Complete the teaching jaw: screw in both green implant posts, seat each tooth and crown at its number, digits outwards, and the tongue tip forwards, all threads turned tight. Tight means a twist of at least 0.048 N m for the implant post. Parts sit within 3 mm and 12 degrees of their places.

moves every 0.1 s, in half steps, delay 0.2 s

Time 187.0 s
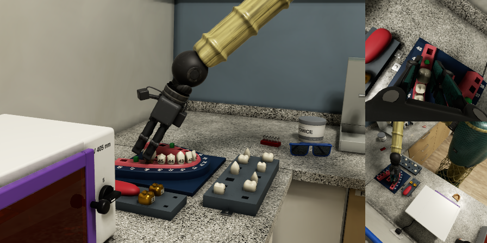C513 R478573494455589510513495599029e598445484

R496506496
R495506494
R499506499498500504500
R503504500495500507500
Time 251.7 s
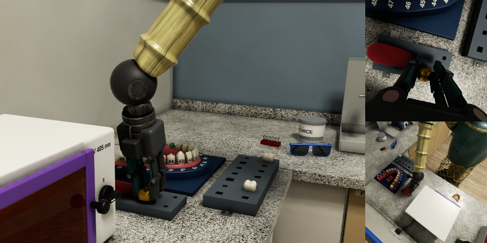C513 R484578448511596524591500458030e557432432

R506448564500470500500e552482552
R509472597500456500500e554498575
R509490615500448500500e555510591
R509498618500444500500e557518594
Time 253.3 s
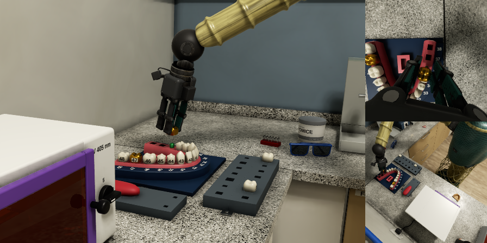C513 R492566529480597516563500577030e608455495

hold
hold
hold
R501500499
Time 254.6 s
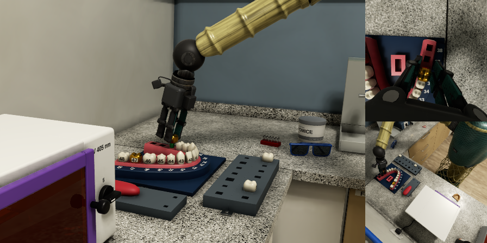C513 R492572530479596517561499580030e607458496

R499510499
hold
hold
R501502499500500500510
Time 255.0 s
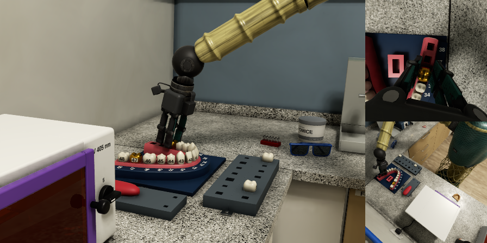C513 R492576530480597516561499580030e605460496

R501502499500500500508
hold
hold
R499494499
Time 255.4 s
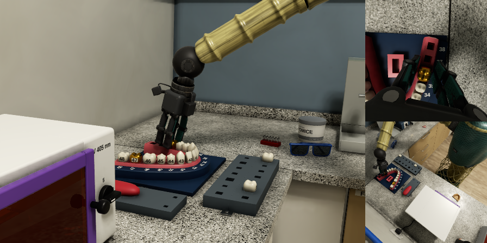C513 R492577530480597516561499580039e605460496

R499490499
R500480500e506496500
R500470500e510490499
R511456498501506501500e519474494
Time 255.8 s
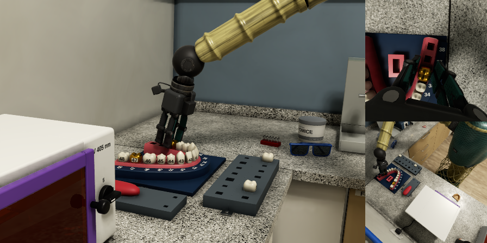C513 R492576530480597516561499580038e605459496

R530446492503516503500e532450485
R559454485504532504500e540430472
R589476479508550506500e536412457
R610494476508560506500
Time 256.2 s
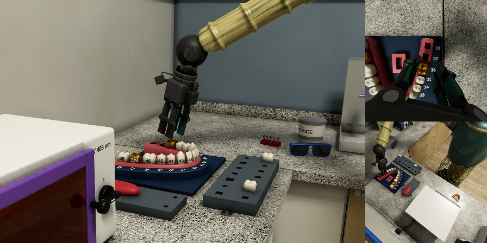C513 R495567529480596518565499576038e610453494

R616500477508562506500
R616502477511564503500e492410419
R616500477513566502500e478420415
R616500477511564501500e472430418
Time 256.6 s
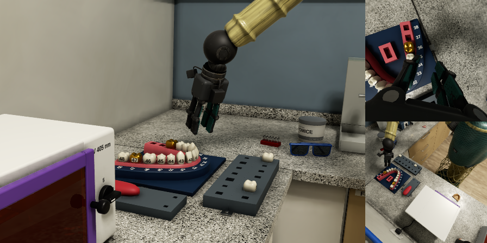C513 R517564525484593532590500544038e616433483

R616500477511564498500e467442422
R615504478513562496500e466458432
R609508478513560496500e465472443
R587518481509548495500
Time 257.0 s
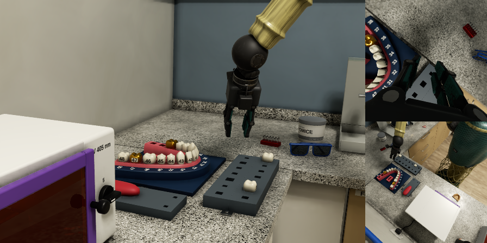C513 R542564519501590544600501497038e611417465

R552532489504528496500
R521534497503514497500
R507522499
R500508497
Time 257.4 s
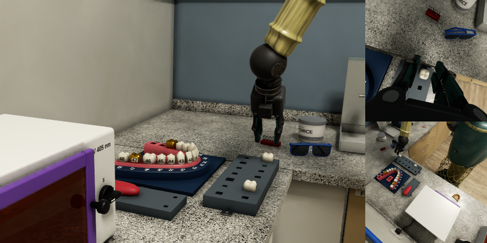C513 R561567515517586547593501464038e604414456

R500500497
hold
hold
hold
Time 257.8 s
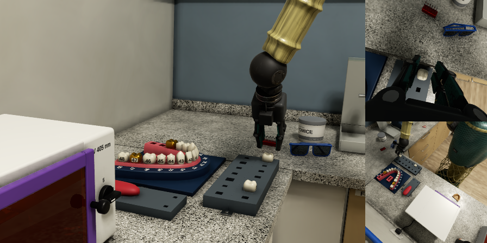C513 R561570515519586548592500462038e600415456

R500508500499500499500
R499518501e491514514
R497528503e482518513
R499532501e474520510
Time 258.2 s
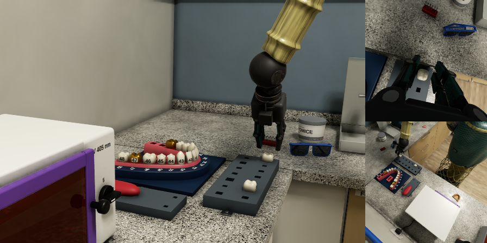C513 R561571515520586547592500462038e600416457

R500528500e476516506
R501520499e483514505
R501510499e491508502
Re499502501
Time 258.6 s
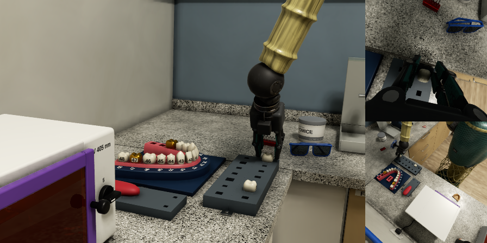C513 R561577516520586547593499462038e595420459

hold
hold
R499500499500500500462
hold
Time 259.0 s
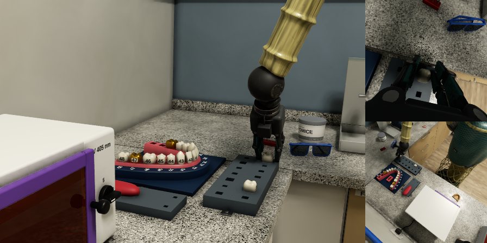C513 R561579516520586547592499462038e594421460

R500500500
hold
hold
hold
R500494500
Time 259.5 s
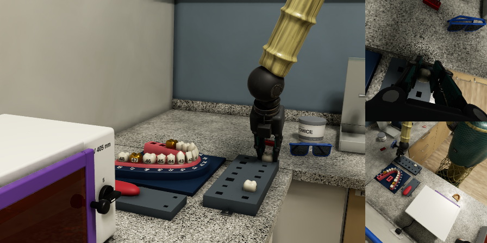C513 R561579516520586547592500462028e594421460

R500484500
R500468500
R499454499e533474489
R492438500501496499500e546468488
R480430505500488500500
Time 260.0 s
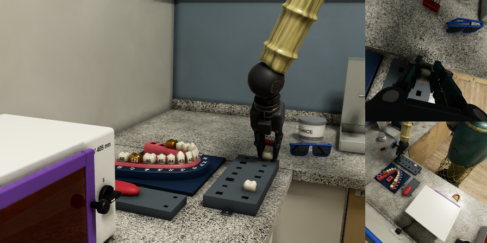C513 R561575516520586547592499462028e597419458

R450436513500474500500
R418452520500460500500e525494504
R394474525500448500500e509512522
R381492529500440500500e499526535
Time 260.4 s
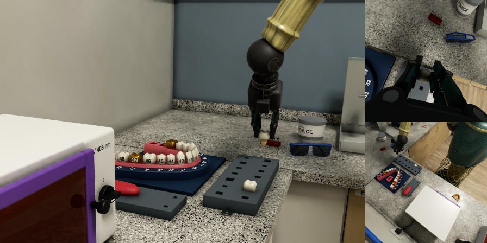C513 R556561517515586549596499472028e606412456

R379500530501436501500e495534542
R377502527500436503500e499542550
R377500527500436503500e502550560
R377500527500436503500e506558567
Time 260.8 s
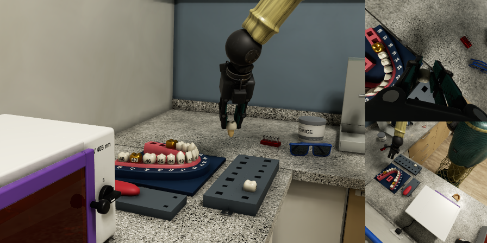C513 R531558523495586550599498513028e607417463

R378500529500436503500e510572577
R380504527501438501500e512588583
R394516525501444501500e504596580
R412532522500452503500
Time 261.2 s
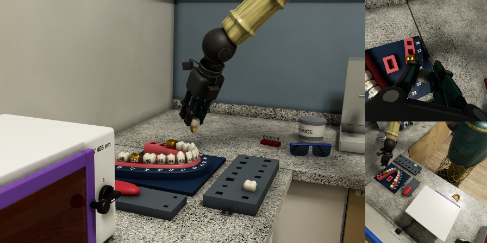C513 R505558529473587541582498557028e608430477

R444542513500470503500
R474544504500486503500
R492528497
R499514496
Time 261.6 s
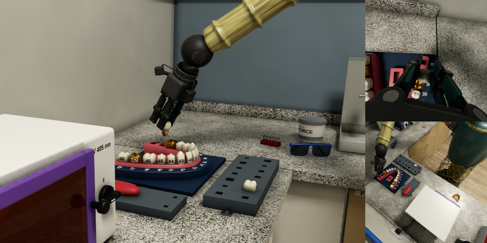C513 R486565535461587530558499581028e607449491

hold
hold
R500500500
hold
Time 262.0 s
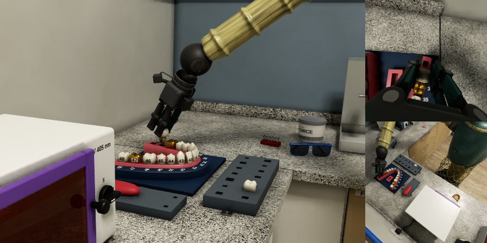C513 R485569534459587529557499582028e606451492

hold
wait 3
R500512503494500500500
R500524503490500498500
R500526503492500500500
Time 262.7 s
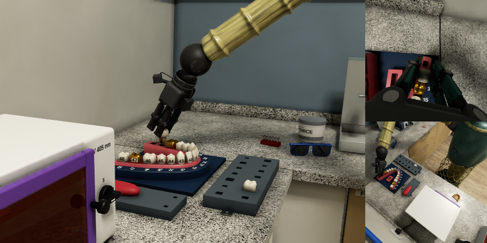C513 R485569534459587529557499582028e606451492

R499518501
R497506500
R499504501e501508504
R498504507e503510506
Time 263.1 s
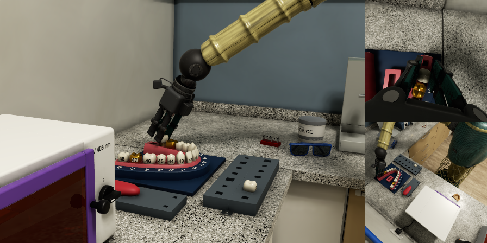C513 R485573535460588524557503582028e606457495

Re500506503
R500502503504500502500
R500506497510500502500
R500510497511500501500
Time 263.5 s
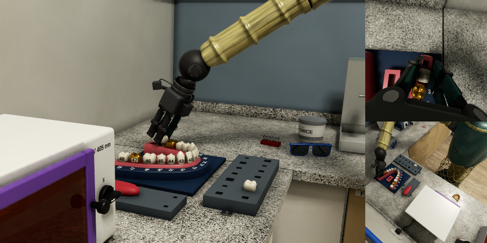C513 R485574535460589523557504582028e607459496

R502510496508500500500
hold
hold
hold
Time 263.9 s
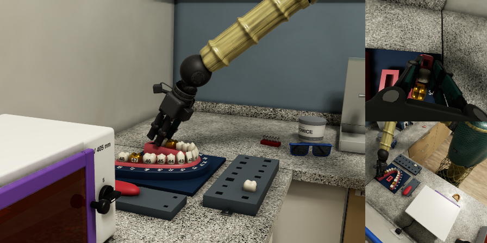C513 R485576535459586530557499582028e602454492

R500500500500500500510
R500500500500500500509
hold
R499500499
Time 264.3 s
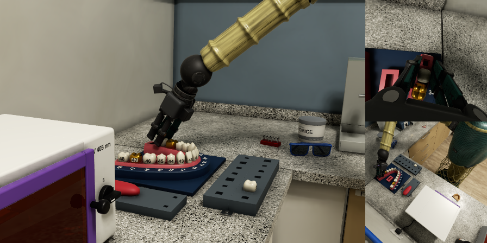C513 R485576535459586529557499582038e602454492

hold
R499494499
R500486500
R500474500e513492502
R502464496501502499500e514484498
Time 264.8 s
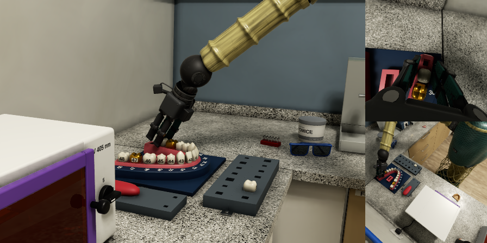C513 R485576535459586529557499582037e602454492

R512450481501510499500
R528444462500520500500
R543458437500530500500e486410427
R558484421499540499500e464406406
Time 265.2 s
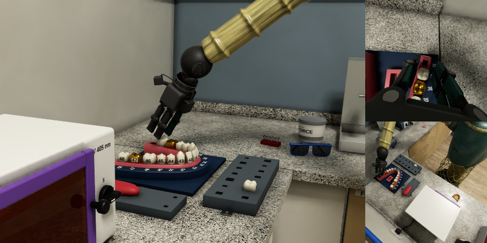C513 R487568534460586531559499580037e605448490

R567500413499548499500e448410391
R575504406499554499500e447420387
R580504401499556499500e454434391
R582502400500556497500e463446402
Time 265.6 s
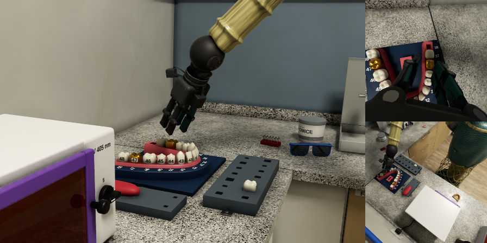C513 R498563518469586541579499561037e598428471

R582502400500556497500e468456410
R579504400499556499500e472464418
R579504400499556499500e477470424
R582504397499558499500e481476431
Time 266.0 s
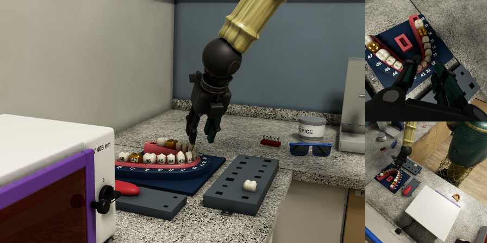C513 R515563497488586550597500524037e589416448

R579504400499556499500e483480440
R575508404500554497500e484486450
R558520424497542497500e479500465
R534534457497524497500e470512484
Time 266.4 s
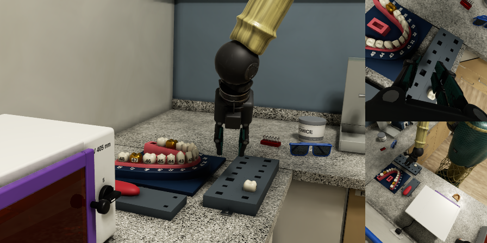C513 R532563475508586551598501483037e585409432

R515534481499512499500e470516497
R505522493
R500508497
hold
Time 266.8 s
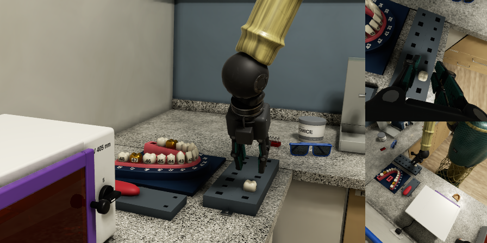C513 R540569464520586548593500463037e579410426

hold
hold
R501510499
R502520496
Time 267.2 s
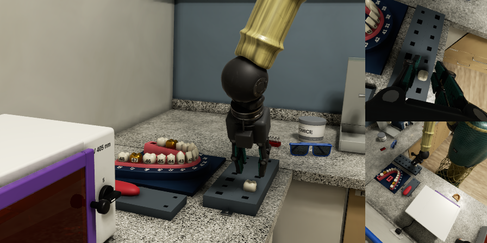C513 R540570463520586547592499462037e578411427

R502528496
R500532497e472520498
R500530500e474520501
R500522500e482514500
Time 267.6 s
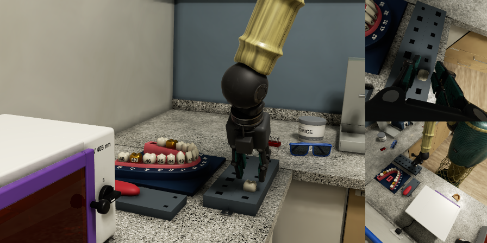C513 R540574463520586547592500462037e574413426

R500512500
hold
R500500500
hold
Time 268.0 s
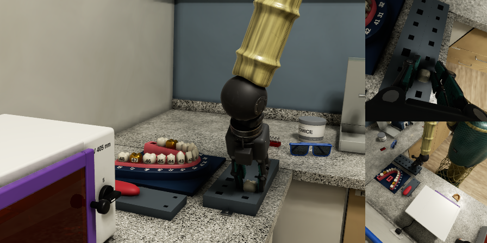C513 R540579463520586547592499462037e570416426

R500500500500500500463
hold
hold
hold
hold
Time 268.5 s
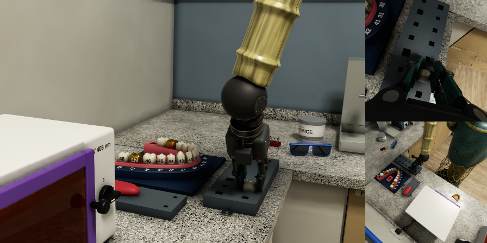C513 R540579463520586547593500462027e570416426

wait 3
R500502500
hold
hold
R501496499
R501486499
R500470500
R499454501e542472505
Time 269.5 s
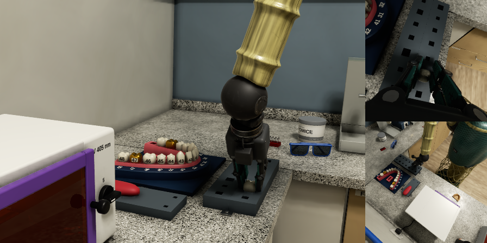C513 R540579463520586547593500462026e571416426

R494436508500496500500e559464512
R486426520500490500500e567462515
R462436545500476500500e559476527
R439456570500462500500e542494543
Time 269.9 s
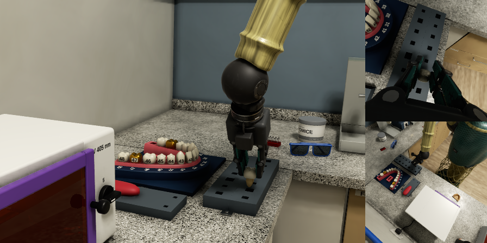C513 R540569464519586548593500463026e579410426

R424478589500454500500e524512557
R418494597500450500500e513524566
R415500600501446501500e512532573
R415500600501446501500e516536577
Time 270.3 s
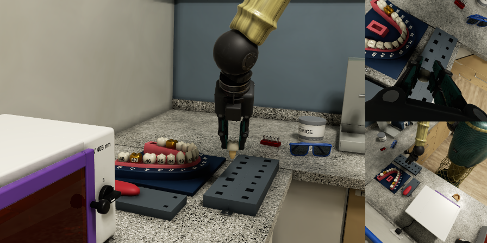C513 R528558478507586550599499487026e590408436

R415500600501446501500e518544583
R415502600501446501500e523550589
R414500601500444503500e527560596
R415500600501444504500e533570602
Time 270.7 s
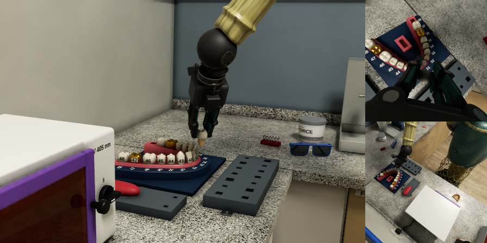C513 R510558500488586549596498527026e593417454

R417500596503448503500e535584605
R421502592501450501500
R424512586500452503500
R433526578501458504500e517612584
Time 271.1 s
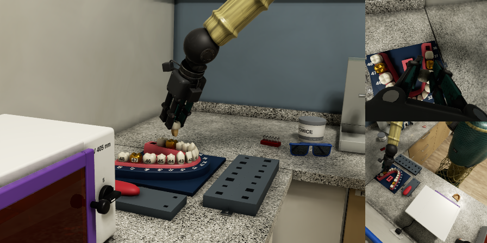C513 R492559522470587540578498562026e601433476

R456538556503472503500
R477544526503486503500
R490532504501494501500
R496516496
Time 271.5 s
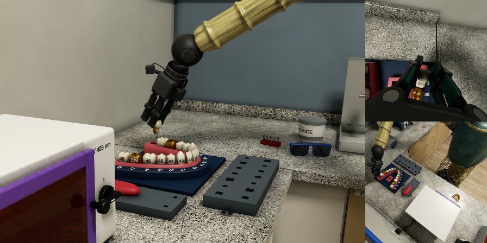C513 R479564539460587529557498582026e604455494

R499506496
hold
hold
R499498499
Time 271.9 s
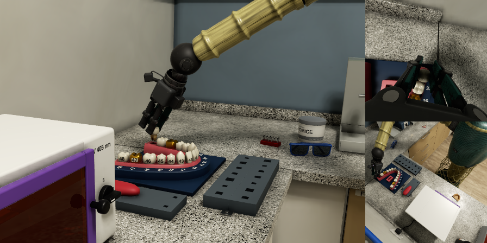C513 R478569540458586529554498584026e603458495

hold
hold
hold
hold
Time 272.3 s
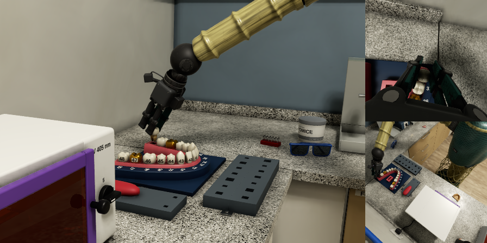C513 R478569540459586529554498584026e603458495

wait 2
R500512497492500500500
R500522497487500498500
R500524500492500500500
R497516500497500500500
R499508499
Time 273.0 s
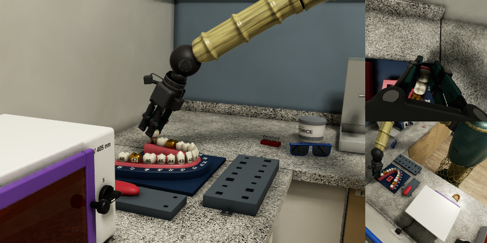C513 R478571539459588524555502584026e603462497

R499502501
R498502504
R498504507
R499506501504500502500
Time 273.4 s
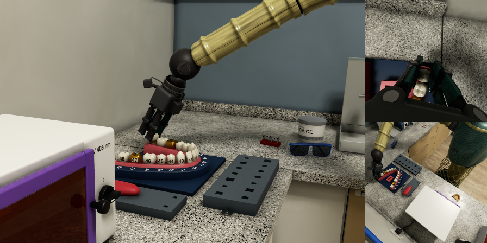C513 R478574539459588523555503584026e603464498

R500506497508500503500e493486490
R500508494510500502500
R500508494507500502500
R502504496
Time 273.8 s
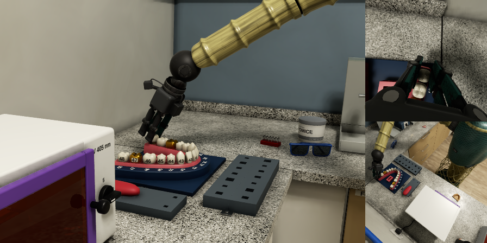C513 R478575540458587525555502584026e602463497

hold
hold
R499500499499500499510
R499500499500500500509
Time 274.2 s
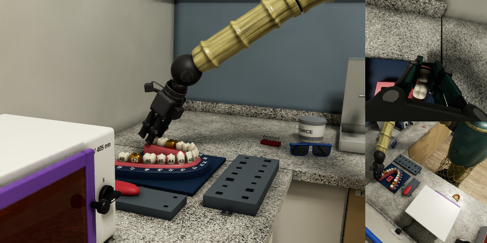C513 R478576539458586528555499584026e600461495

hold
hold
hold
R500492500
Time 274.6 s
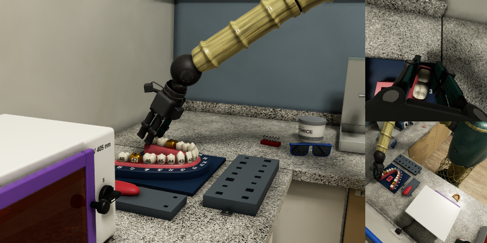C513 R478576539458586528555499584035e600461495

R500484500
R499472499
R500466497
R501468499e514490501
